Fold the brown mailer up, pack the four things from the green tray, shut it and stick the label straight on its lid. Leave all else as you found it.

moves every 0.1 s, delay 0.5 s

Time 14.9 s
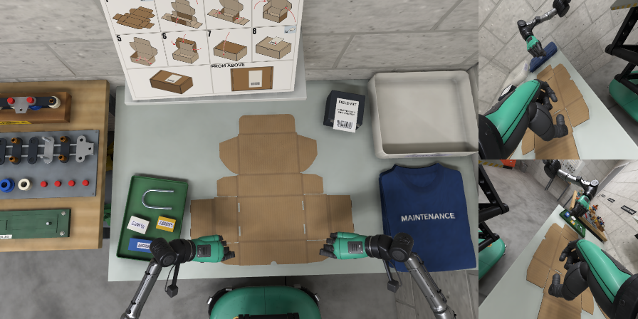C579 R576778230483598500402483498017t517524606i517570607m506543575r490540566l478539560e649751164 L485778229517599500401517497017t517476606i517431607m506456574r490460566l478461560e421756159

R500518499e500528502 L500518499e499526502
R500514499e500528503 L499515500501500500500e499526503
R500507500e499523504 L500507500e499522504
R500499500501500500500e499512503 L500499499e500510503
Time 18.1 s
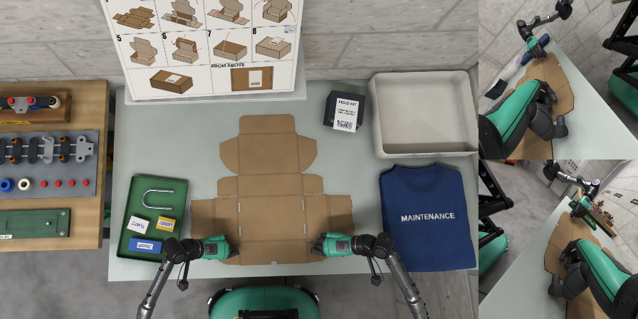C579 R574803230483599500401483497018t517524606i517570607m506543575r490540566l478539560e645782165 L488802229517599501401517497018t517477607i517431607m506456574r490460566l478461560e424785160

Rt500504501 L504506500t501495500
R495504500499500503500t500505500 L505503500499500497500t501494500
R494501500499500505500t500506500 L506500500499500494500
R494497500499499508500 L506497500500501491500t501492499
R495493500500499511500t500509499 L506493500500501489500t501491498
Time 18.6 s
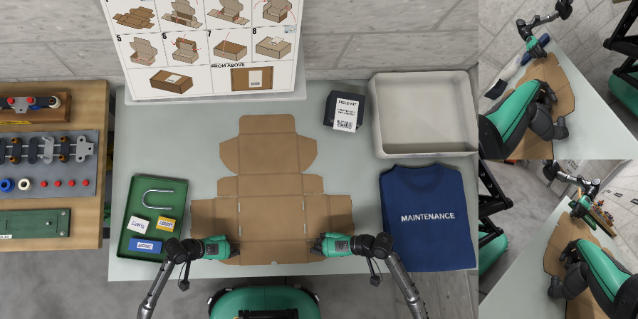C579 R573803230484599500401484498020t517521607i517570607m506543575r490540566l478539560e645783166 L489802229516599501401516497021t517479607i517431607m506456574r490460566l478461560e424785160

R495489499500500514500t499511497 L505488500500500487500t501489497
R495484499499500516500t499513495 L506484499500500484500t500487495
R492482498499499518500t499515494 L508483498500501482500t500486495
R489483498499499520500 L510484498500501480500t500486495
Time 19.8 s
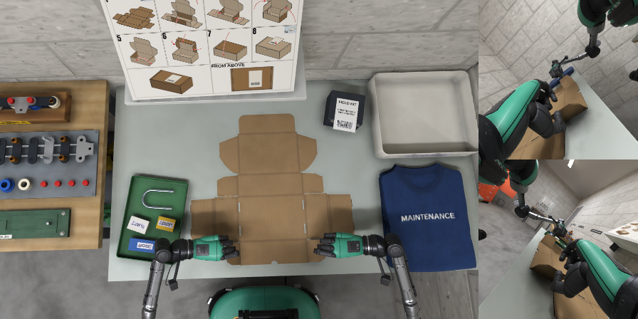C579 R567788230439579499421439499009t516533602i517570607m506543575r490540566l478539560e640791160 L496788229562579503421562498009t516467601i517431607m506456574r490460566l478461560e430793156

R476505499500500495500 L523505501500500506500t500504502
R478508499500501495500t500497500 L522509501500500505500
R480512499501501496500t499498500 L520512500500500503500t499502500
R482515499501500498500t499499499e495502504 L518514500500500502500
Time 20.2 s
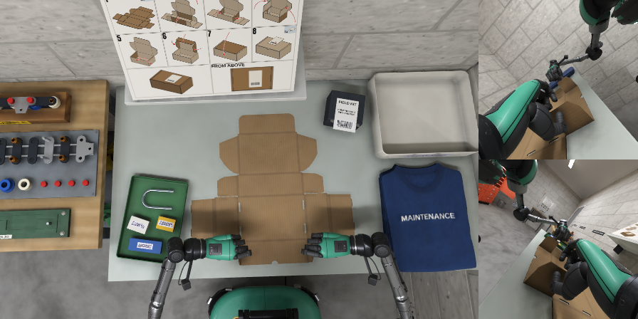C579 R557787230442581498419442498014t518528606i517570607m506543575r490540566l478539560e637792164 L506787230558581502419558497013t518472606i517431607m506456574r490460566l478461560e432795159

R486516499e495503501 L514516500t499500499
R490517500t500501499 L510517500
R493517500t500501500 L507517500
R495515500 L505516500
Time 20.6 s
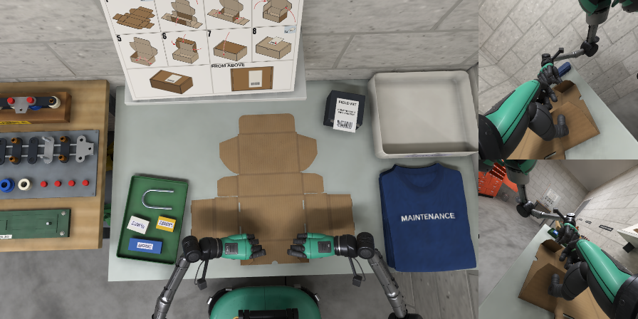C579 R547790229449586498414449498018t518523607i517570607m506543575r490540566l478539560e634792169 L515790230551586501414551497018t518476608i517431607m506456574r490460566l478461560e435794164

R496514500t500501500 L503513500t500499499
hold
Lt502499500
hold
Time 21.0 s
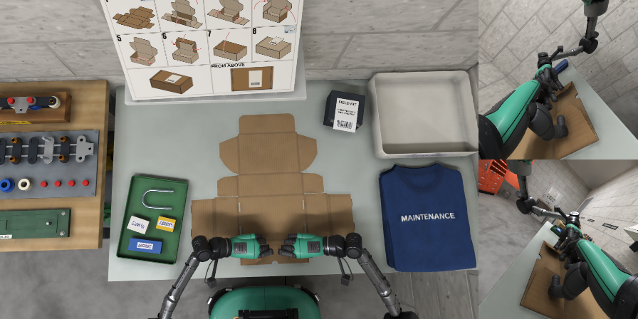C579 R542797229450587498414450498019t517523606i517570607m506543575r490540566l478539560e632794170 L521797230550587501414550498019t517477607i517431607m506456574r490460566l478461560e438796164

hold
Rt502500501 Lt502500500
R497510501 L503509502t503500500
R501498501 L499497501
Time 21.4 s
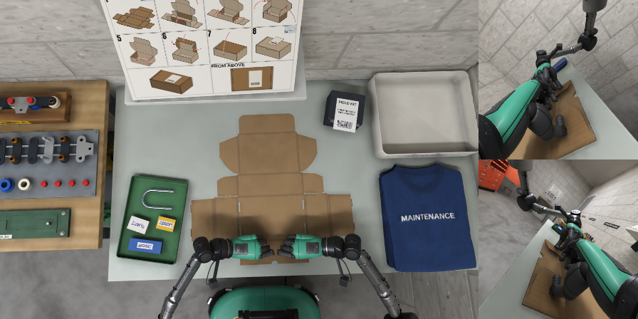C579 R542798229452588500412452498017t516524606i517570607m506543575r490540566l478539560e632794170 L521798230548588503412548498017t515476606i517431607m506456574r490460566l478461560e438796164

R506485501 L494484501
R515475501 L485474500
R524474499 L476474498t501500501
R530480499 L469481498t499500500
R534487502499500500500t499500500 L466488500500500500500
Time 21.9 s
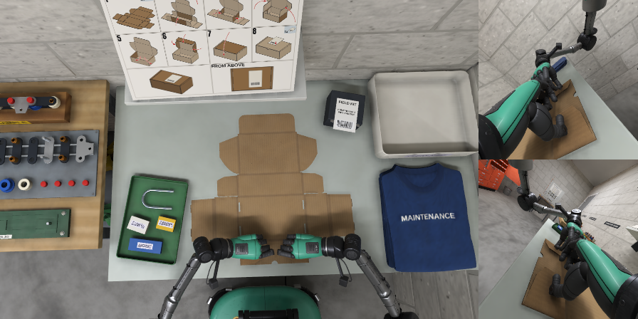C579 R542798229453588500412453498017t516524606i517570607m506543575r490540566l478539560e632793170 L521798230547588503412548498017t516475606i517431607m506456574r490460566l478461560e438796165

R534491506499500495500 L466492504500500505500
R531493511500500491500 L468493509499500509500
R526498520500501491500 L473497518499499509500
R521504528500501492500 L478504527499498508500
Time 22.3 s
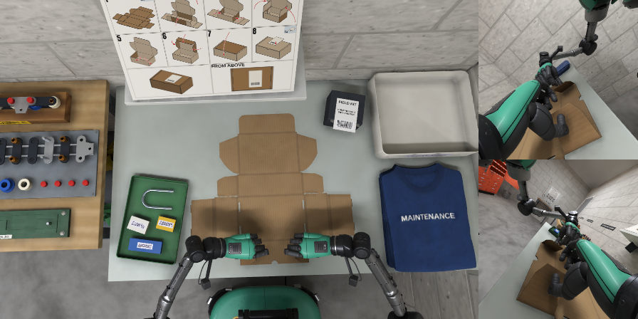C579 R548789230450587499413450498017t518525607i517570607m506543575r490540566l478539560e635791170 L515789230550587502413550498017t519475606i517431607m506456574r490460566l478461560e435794165

R517508536500502493500 L482509535500498507500t499500500
R513510540500502494500 L485510539500498506500
R511512541500502494500 L487511540500498506500
R510512540501502493500 L489511540500498507500
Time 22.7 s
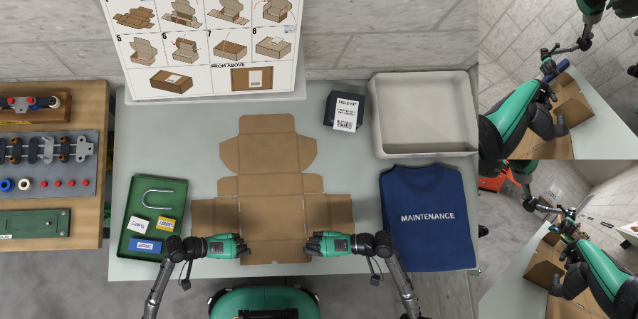C579 R562785232456590499410456498017t517525607i517570607m506543575r490540566l478539560e641786169 L500784232544590502410544497017t518475606i517431607m506456574r490460566l478461560e429788164

R507511540501503493500 L491511539500497507500
R505510539500504494500 L493510539500497506500
R503510538500504494500 L495511539500497505500
R502511538501503494500 L496511538500497506500
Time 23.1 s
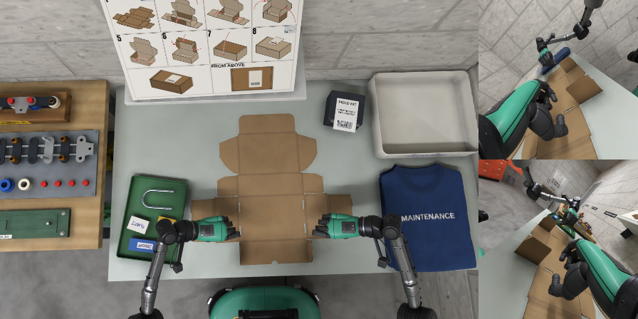C579 R571788247465594499406465501017t517525607i517570607m506543575r490540566l478539560e637782179 L491787246535594502407535494017t517475606i517431607m506456574r490460566l478461560e431784174

R502511539501503495500 L497510538501496506500
R502510536501503495500 L497509536501496505500
R501506522501502496500 L499506522
L500502508
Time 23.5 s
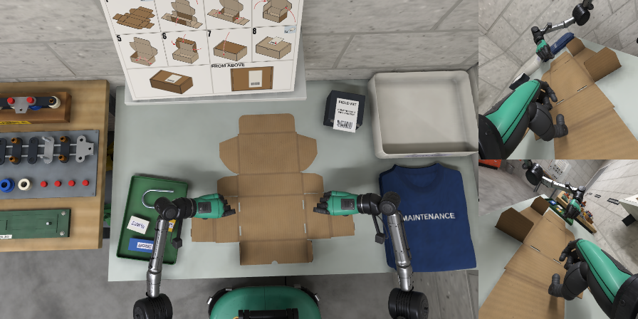C579 R574793264474596500404474504017t517525607i517570607m506543575r490540566l478539560e630778190 L486792263526596502404526491017t517475606i517431607m506456574r490460566l478461560e438778186

L500500500501500501500
hold
R499501500 L501501500
R498508502 L503508501500499500500
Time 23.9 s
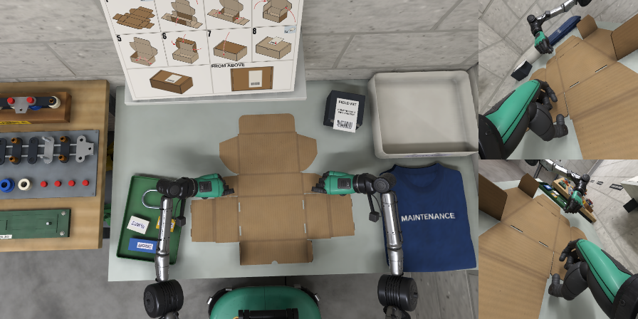C579 R576798280481598500402481508017t517525607i517570607m506543575r490540566l478539560e619770201 L484797279519598502403519486017t517475606i517431607m506456574r490460566l478461560e447770197

R496515502 L506514500
R497515501 L505515500
R498512500 L503512500
R496506499 L504506499
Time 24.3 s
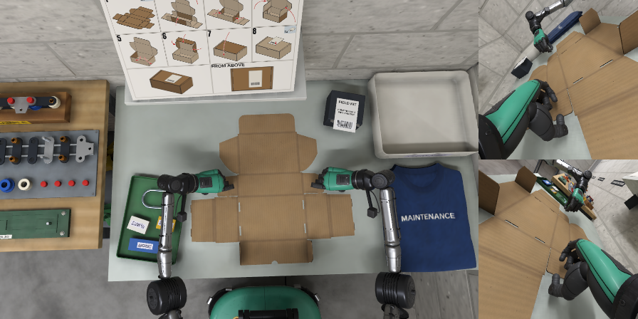C579 R576798282483599501402483509017t517525607i517570607m506543575r490540566l478539560e618769202 L484797281517598503403518486017t517475606i517431607m506456574r490460566l478461560e449769199

R492506499 L507505500
R490505500 L509504501t501501501
R490505501 L509504501
L509505501
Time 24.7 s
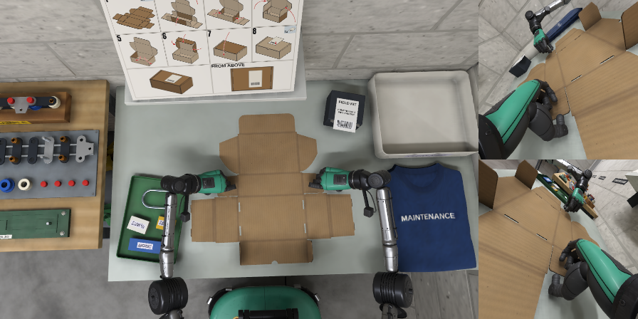C579 R575803283483599501402483509017t517525607i517570607m506543575r490540566l478539560e617770202 L485802281517598503403518485017t517475606i517431607m506456574r490460566l478461560e450771198

R492506500t502502500 Lt502498500
Rt502503499 Lt502497500
Rt502504499 Lt502496499
Rt502505499 Lt502495499
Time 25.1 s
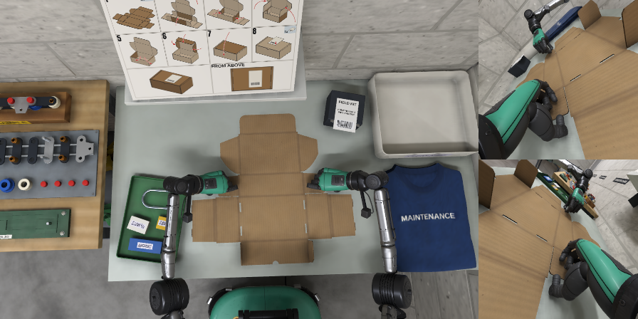C579 R573803282484599502402484509018t516523606i517570607m506543575r490540566l478539560e616771202 L487803281517599503403517485018t516477606i517431607m506456574r490460566l478461560e450771198

Rt502506499 L506505501t502494499
R494503500499499503500t502507499 L505503501500500497500t502493499
R495500500500499506500 L505500500500500495500
R495497500500500508500t503508498 L505496500500500492500t502492498
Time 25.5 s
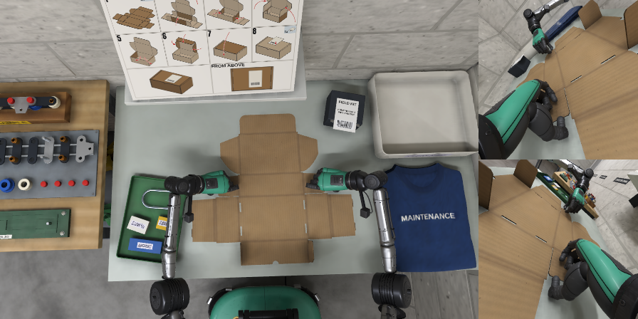C579 R573803283484599502402484509021t516521607i517570607m506543575r490540566l478539560e616771203 L488802281516599503403517485021t516479607i517431607m506456574r490460566l478461560e450771198

R495493500500500510500t502509498 L505492500501500490500t502491498
R494487500501500513500t502510497 L505487500502500487500t502490497
R493483499502500516500t502511496 L506483499503500484500t502489496e498503497
R491482498501500518500t501512496 L508482499503501482500t502488496e499504497
R489483498501500519500 L511483499502501481500
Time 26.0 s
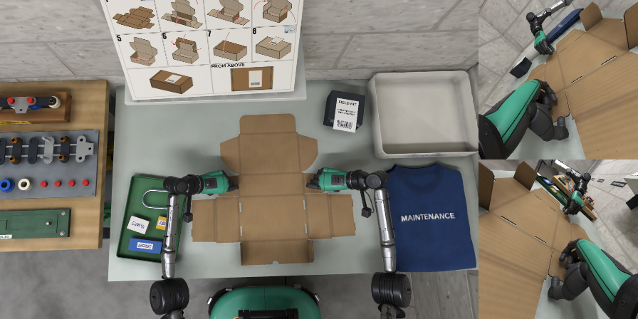C579 R572802283480598502402479508021t517520607i517570607m506543575r490540566l478539560e616771203 L488802281520598504403520485021t516480608i517431607m506456574r490460566l478461560e450772198

R486487499501500520500t502510499e497510497 L513487500502501481500t502490499
R484490500501499518500t503507501 L515491500502500482500
R481494499501499511500t502503503 L518494500501500488500t502498503
R478496499500500504500t502499504 L521496500t502502503
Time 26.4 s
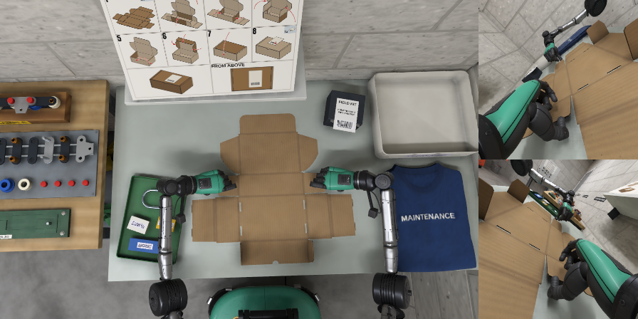C579 R572796283461592504408461508021t517521606i517570607m506543575r490540566l478539560e616772201 L489795281539592507409539485021t517479607i517431607m506456574r490460566l478461560e449773197

R475499499499500499500t501494505 L524498501499500502500t502506505
R474497499499500496500t500494503 L526499501499500505500t501508504
R475498499500500493500t499494502 L526498500499500506500t500506503
R476501499500500493500t499495501 L525501500499500507500t500505502
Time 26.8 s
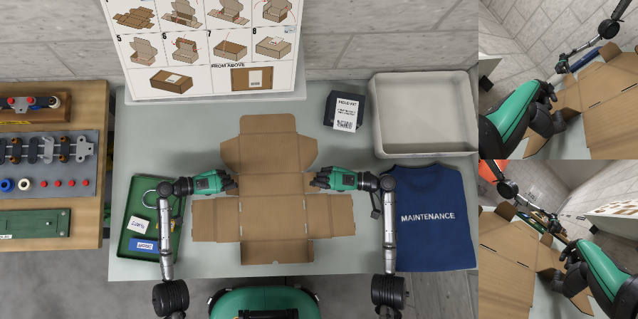C579 R566788283439579505421439507009t518533602i517570607m506543575r490540566l478539560e615775201 L494788281561579510422562488009t517467602i517431607m506456574r490460566l478461560e450776196

R476505499500500494500 L524505500499500506500
R478509499500500496500t499498500 L522509501499500505500t499502500
R480512499500500497500 L519512501500500503500
R482514499499500497500t499500499 L518514500500500502500
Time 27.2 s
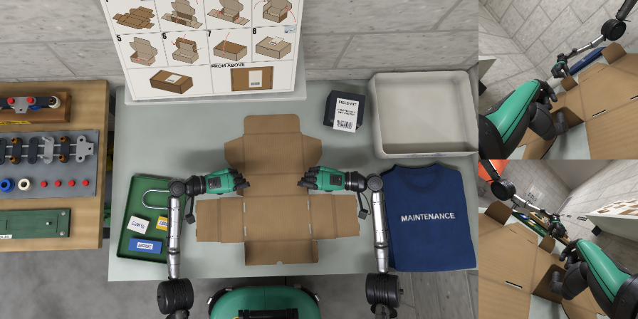C579 R556788282442581504419441507014t519527607i517570607m506543575r490540566l478539560e612777201 L504787282558581509420559487015t519473607i517431607m506456574r490460566l478461560e453777197

R487516499 L514517500t499500499
R490517499 L510517500
R493517500 L507517500t499500499
R495515500t500501500 L505515500t499500500
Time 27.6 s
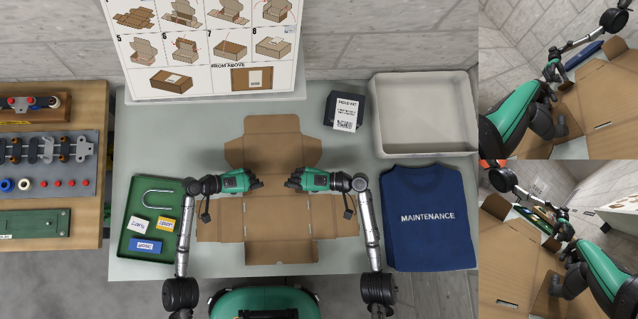C579 R546791282448586504415448507019t517523607i517570607m506543575r490540566l478539560e609777202 L514790282551586508415551487018t518477608i517431607m506456574r490460566l478461560e457777198

R496516500t500501500 L503511501
R496515501499500501500 Lt500499500
R496515501 Lt501499500
Rt502500500 Lt502499500
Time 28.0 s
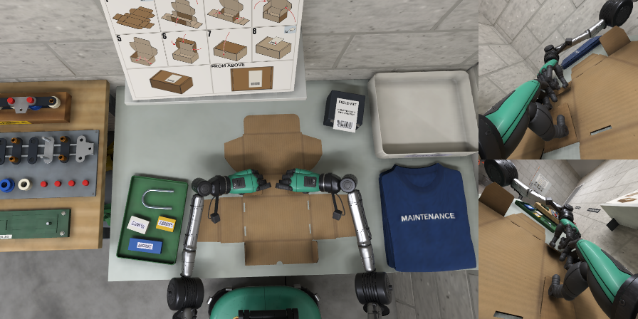C579 R541797282450587504414450507018t517523606i517570607m506543575r490540566l478539560e605779202 L519797282550586508415550487018t517477606i517431607m506456574r490460566l478461560e461779198

hold
Rt503500500
Rt503500501
R497512501 L502507501
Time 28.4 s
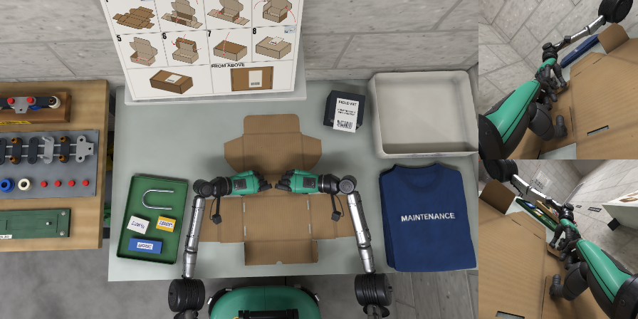C579 R541797281452588505413452507018t515524606i517570607m506543575r490540566l478539560e605778202 L520798282548587508414549487018t516476606i517431607m506456574r490460566l478461560e462779198

R500500501t504500501 L498496501t502499500
R506487501e508497500 L493483501
R515477501 L484473501
R524472500 L475472498
R531479500t499500500 L469479497t500501500e483489499
R535487500500500500500t498500500 L467486498500500501500t499501500
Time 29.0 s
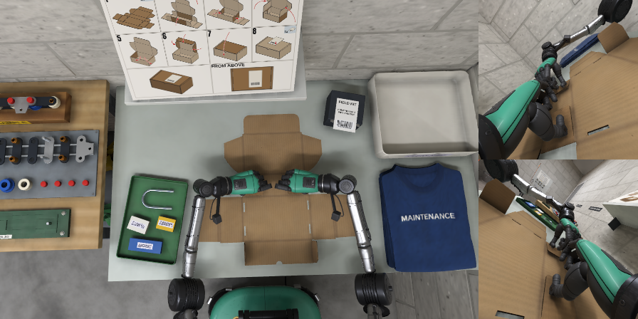C579 R541797281453588504412453508017t516524606i517570607m506543575r490540566l478539560e605779202 L519798282548587508414549487017t516476606i517431607m506456574r490460566l478461560e462779198

R537492499500500496500 L474484495499500505500
R538494496499500491500 L485479490498500509500t499503500i500497500
R540498491499499490500 L497479485498497511500t498508501i499491500
R541504486499498490500 L505483483498493511500t497513508i498487508
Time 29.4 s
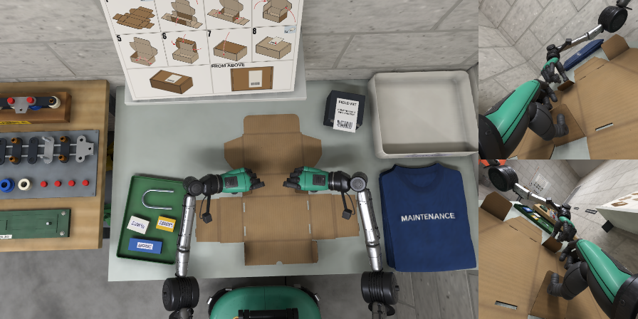C579 R548788282451587504413450508017t519525607i517570607m506543575r490540566l478539560e609776203 L511788282550586508415550487017t518475606i517431607m506456574r490460566l478461560e458777199

R542510481499498490500 L513489482497492510500t498515514i498484516
R542513477499498491500 L518492481497491509500t499512514
R541516474499498491500 L520496480498491509500
R539517471499497492500e529503475 L521499480498491509500t500502502i500500501
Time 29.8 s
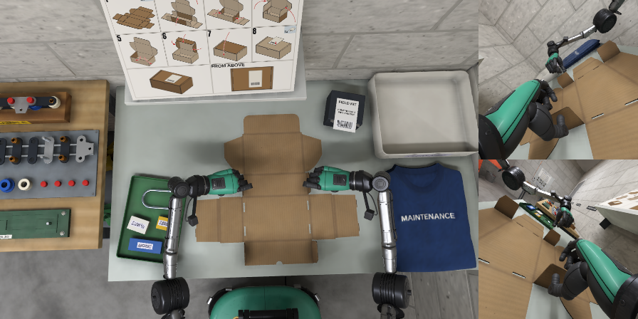C579 R565785281458591504410458508017t518525607i517570607m506543575r490540566l478539560e616772202 L502780279542591507411542485020t517477606i517429607m506456574r490460566l478461560e451773198

R537518468499497492500 L522505481496491510500t500505502i500495502
R534517469499497492500 L523511482495491510500t500511502i500489502
R521511481 L524516482495491509500t502515502i501486501
R507504493 L524519482495491509500t502512500i501489499
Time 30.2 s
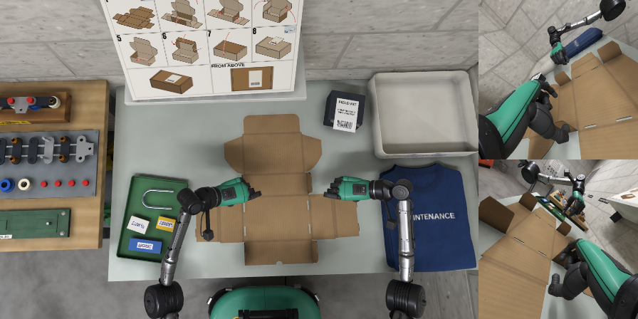C579 R584790272471596502405471506017t518525607i517570607m506543575r490540566l478539560e627773196 L507775271527596508408528472045t515494621i515411623m506456574r490460566l478461560e446773195

L524521482496491509500t500507499
L522519483496492509500t499503499
L514511489497495506500
hold
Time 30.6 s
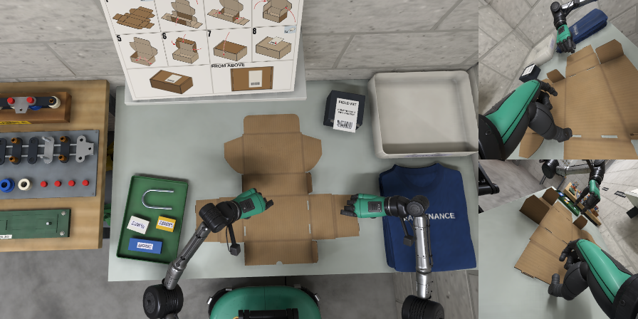C579 R600797259482598500402482502017t518525607i517570607m506543575r490540566l478539560e639774184 L517779263511599505410512459058t515502624i515402625m506456574r490460566l478461560e445774194

L500500500
hold
hold
hold
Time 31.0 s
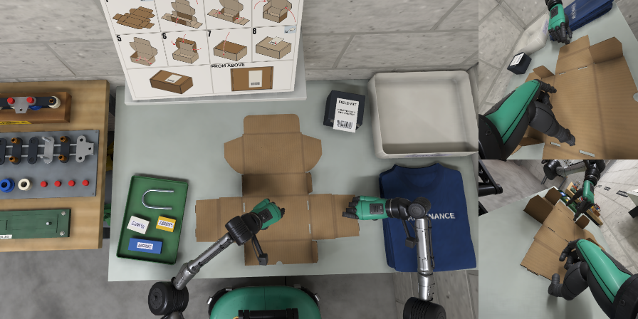C579 R600797259482598500402482502017t518525607i517570607m506543575r490540566l478539560e640774182 L526787255498600499415498448071t516512623i516395624m506456574r490460566l478461560e449776195

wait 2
Lt500501500i500497499m500500501
Lt500507497i501490496m499495515r499499505l501501501
Lt498515492i503484492m498470536r498489531l501499519
Lt501519488i505480486m498440538r495453548l496476542
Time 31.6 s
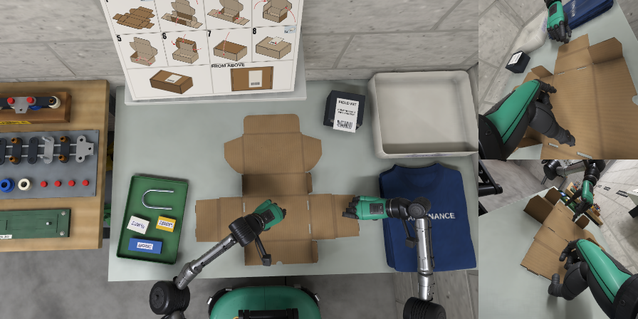C579 R600797259482598500402482502017t518525607i517570607m506543575r490540566l478539560e640774182 L526787255497600498415497447071t515512623i516395624m506456574r490460566l478461560e450775196

Lt501517487i504484488m499427520r496418534l490436537
Lt503511490i503490490m500439498r499426510l488419508
Lt501505494i501495494l494439486
Lt498502497r502485493l499471480
Lt498500500i500501501m500499500r501493497l503494494
R503502499 L503507499t499494506i500508507m500507506r500503504l504505505
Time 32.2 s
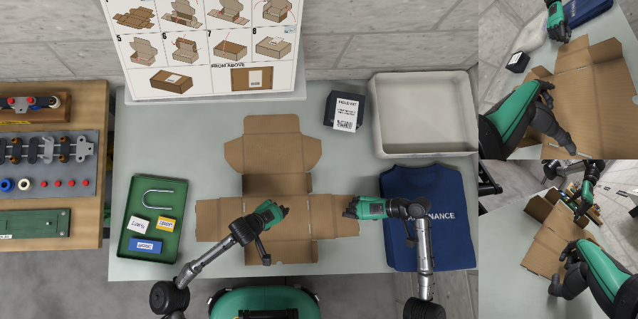C579 R600797259482598500402482502017t518525607i517570607m506543575r490540566l478539560e640774182 L526787255497600498415497447096t514526616i518381618m504431610r488450598l479460581e450775196

R507507499 L507518499t500488510i500512510m500512510r500510509
R510510498 L510525500t500488509i500512509m500512509l501505505
R510510498 L510526500t500491506i500506504m500505504r500505504l500504504
R507510498 L507523500t500497503i500501501m500500499r500502501
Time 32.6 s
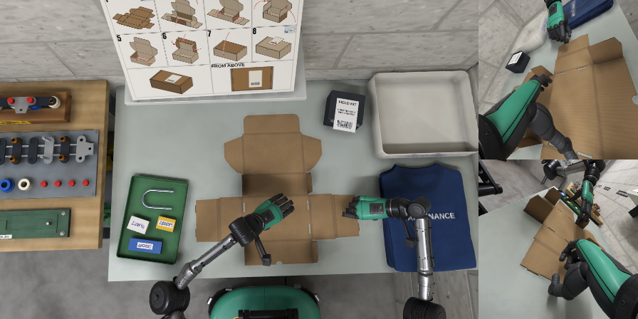C579 R600797259482598500402482502017t518525607i517570607m506543575r490540566l478539560e640774182 L526787255497600498415497447096t516536606i521371607m504370609r487376608l468379588e450775196

R503511499 L503519500t500499500i500504502m500501500
R501508499500501499500 L501513500t500506496i500502501m500502502
R500506500 Lt500501499
Lt500495502i500502501m500498500
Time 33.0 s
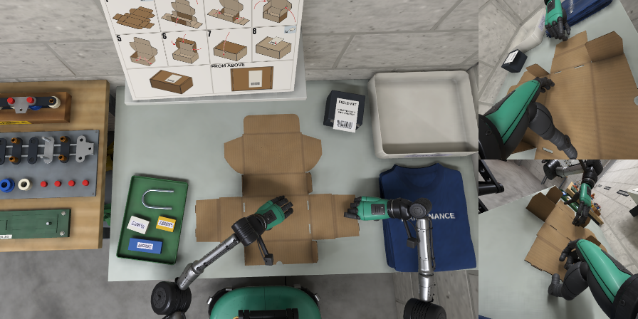C579 R603800258482598500402482502017t518525607i517570607m506543575r490540566l478539560e641775181 L529794255497600498415497447096t515527615i521381616m504381617r487381615l472384593e451778195

Rt501498501 L500509500497501502500t500485506i500508503m500501500
Lt501476508i500514505m500505502
Lt500484505i500509504m500504502
R497505501 L500509500
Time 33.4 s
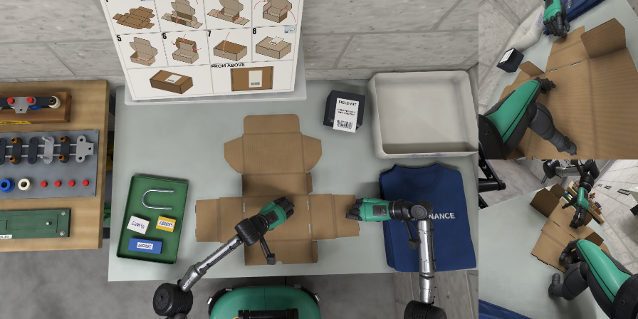C579 R605803257483599500402483502016t516525606i517570607m506543575r490540566l478539560e641775180 L531800255499600500415499447096t515524616i521384618m504382617r488383616l472386595e451781193

R492504501t501497502 L499512500
R489504501 L499514500t501491503i501506502m501503502
R488505501 L499516500t501493503i501505502
R490505501 Lt501495502i501503501m501502502
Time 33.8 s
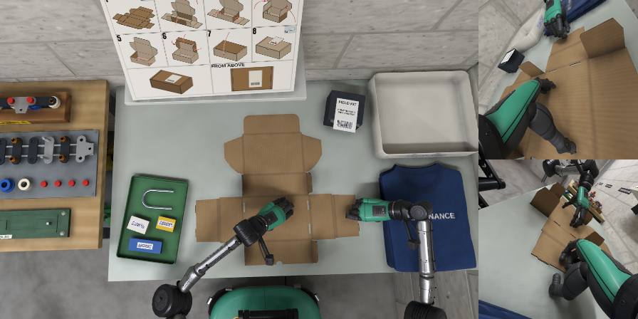C579 R605803257484599500401484503016t516525605i517570607m506543575r490540566l478539560e641775180 L531801255500600501415500447096t515520618i521386619m503382617r488383616l472386595e451782192

L499517500t500496501m501501501
Lt500497501i501501500
Rt502500502 Lt500498501
Lt500499501m501500501
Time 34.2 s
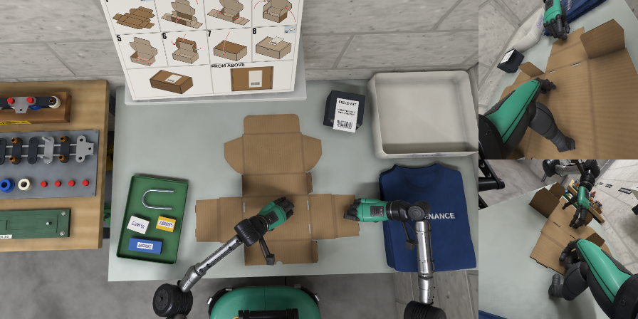C579 R603803257484599501401484503018t516524606i517570607m506543575r490540566l478539560e641776180 L531800255499600500415500447096t515517619i520387620m503383617r488383616l472386595e451781193

R497505502 Lt500498501
R495505502 Lt500496501m501500501
R494506501t501501501 Li500502501
R495506501t501502501
Rt501503500 Lt501495502
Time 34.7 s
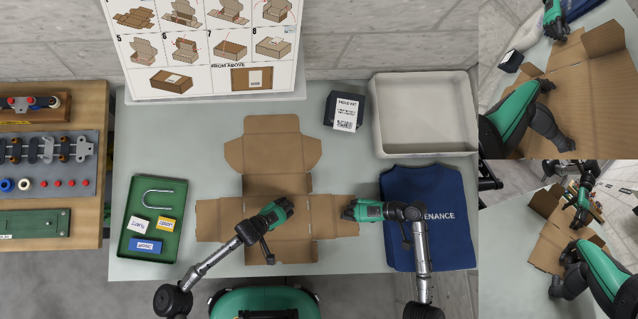C579 R600803257484599501401484503019t517523606i517570607m506543575r490540566l478539560e640776180 L531800255499600501415500447096t515518619i520388619m503384617r488383616l472386595e451781193

Rt502504500
hold
R494504501499499503500t502505500
R492501501499499504500t502506500
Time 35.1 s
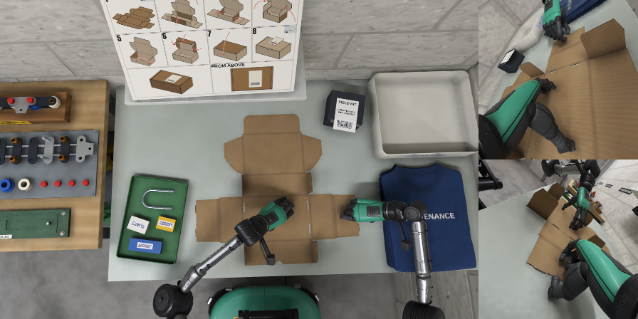C579 R600803257484599501401484503020t517522607i517570607m506543575r490540566l478539560e640776180 L531800255500600501415500447096t514519618i520387619m503384617r488383616l472386595e451781193

R491498501499500506500
R491495501500500507500t502509498
R492491501500499511500t502511496
R493486502500499516500t502513495
R493484502500500519500t501513495
R493483501500500519500
